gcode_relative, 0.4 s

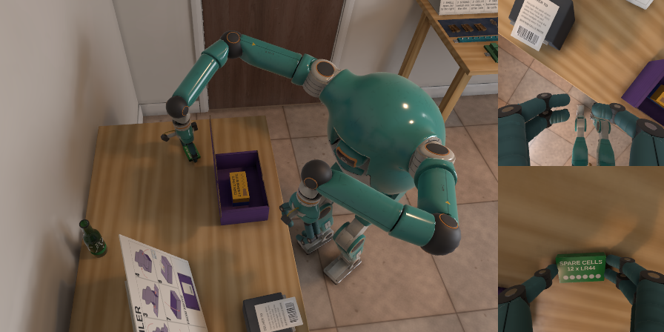R 533 -402 17, -11 1 -99, -20 -98 1, 67, tips 0 -42 146, 12 44 146, -12 41 146. L 517 138 182, 13 1 -99, 4 -100 -1, 28, tips 0 23 129, 12 -22 130, -12 -22 131. Base. Camera 972 482 1172, -39 -48 -79, -80 60 3

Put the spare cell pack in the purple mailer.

T1 G91 G1 X-0.2 Y0.5 Z23.9 A0.2 B0.0 C0.8 S50.6
T1 M100 (thumb) 0.0 2.5 -0.3
T1 M100 (middle) 0.0 -3.4 -0.1
T2 G91 G1 X0.0 Y0.0 Z0.0 A0.0 B0.0 C0.0 S28.0
